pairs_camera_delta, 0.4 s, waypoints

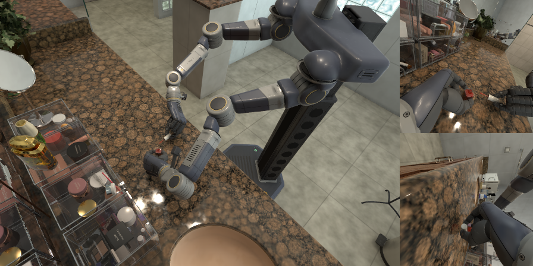R -131 8 951, -51 85 13, 75 52 -41, 3, tips 15 34 124, 16 59 125, 6 44 68, -10 40 61, -21 40 55. L -165 77 879, 3 -29 96, 99 13 1, 10, tips 15 -29 124, 15 -65 125, 6 -44 69, -10 -40 61, -21 -40 55. Camera 787, 8 -62 -78

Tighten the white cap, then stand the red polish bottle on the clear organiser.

R: position x=+10 y=-35 z=-35 rotation rx=+7.3 ry=+35.1 rz=-4.2 grip=-3 thumb thumb_x=+1 thumb_y=+14 thumb_z=-5 index index_x=+2 index_y=-13 index_z=-5 middle middle_x=+0 middle_y=+0 middle_z=-4 ring ring_x=+0 ring_y=+1 ring_z=-5 little little_x=-1 little_y=+1 little_z=-3 | L: position x=+47 y=-41 z=+27 rotation rx=+0.1 ry=-0.8 rz=-0.9 grip=-10 thumb thumb_x=+3 thumb_y=-30 thumb_z=-12 index index_x=+6 index_y=+29 index_z=-12 middle middle_x=+0 middle_y=+0 middle_z=-4 ring ring_x=+0 ring_y=+0 ring_z=-2 little little_x=+0 little_y=-1 little_z=-3
